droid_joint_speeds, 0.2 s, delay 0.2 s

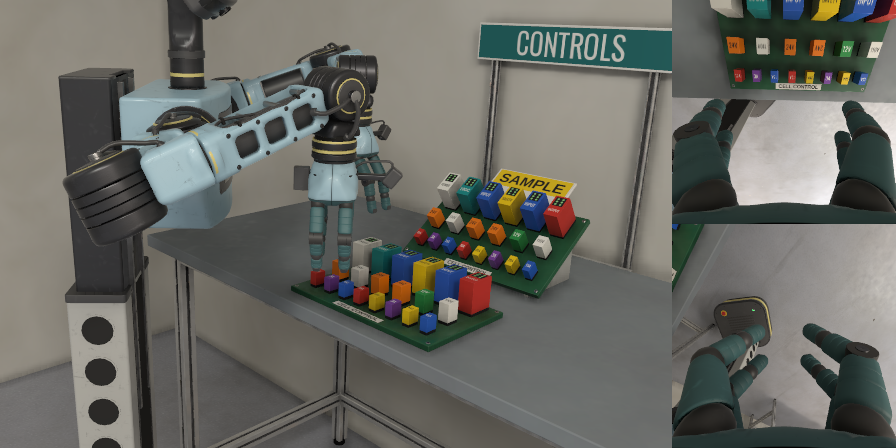R joints 101 102 -76 132 105 -110 128, 297 -385 222, 0 0 -100, -10 -99 0, 36, tips 18 -26 131, 19 26 131, -19 26 131, -19 -26 131. L joints 109 9 -88 99 -71 91 42, 352 -57 221, 0 0 -100, 66 -75 0, 112, tips 18 66 131, 19 -66 131, -19 -66 131, -19 65 131. Torso joints 706. Base. Camera 243 -1307 541, 6 96 -28, 100 -6 2

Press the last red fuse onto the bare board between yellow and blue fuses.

[0.00, 0.00, 0.00, 0.00, 0.00, 0.00, 0.00, 0.68, 0.000, 0.000, 0.000, 0.000, 0.000, 0.000, 0.000, 0.000, 0.000, 0.000, 0.000, 0.000, 0.00, 0.01, 0.00, 0.03, 0.00, 0.00, 0.01, 0.00, 0.000, 0.000, 0.000, 0.000, 0.000, 0.000, 0.000, 0.000, 0.000, 0.000, 0.000, 0.000, 0.000, 0.000, 0.000, 0.00]
